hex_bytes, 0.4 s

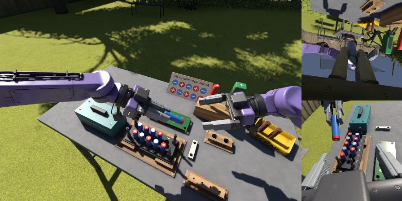R 177 343 281, -92 38 13, 14 1 99, 94. L 45 331 264, 90 41 -16, 17 0 98, 20. Base. Head 3 45. Camera 569, 0 71 70, 100 0 0

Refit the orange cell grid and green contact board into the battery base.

668A9BB6F6B920290E01488884D903911D6D8E8E06800800800800800
